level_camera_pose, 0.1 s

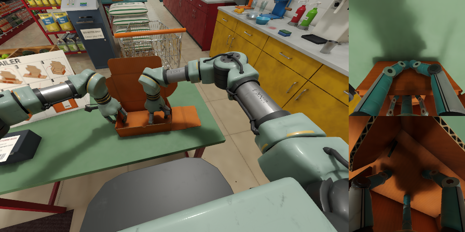R -92 531 426, -1 100 0, -97 -1 -23, 74, tips 0 -45 147, 38 23 146, -39 23 147. L -276 517 395, 9 100 2, -62 4 78, 7, tips 0 14 147, 4 2 148, -14 -8 148. Base. Camera 548, 0 77 64, 100 0 0
R477633356499600500403499477074t500500500i500500500m500500500 L431629349509600502438504578007t500500500i500500500m500500500 B500500500

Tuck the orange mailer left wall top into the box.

R478635356500600500402500478079t500500501i503504502m496500501 L431631349509600502438504578000t500497498i489502495m514508492
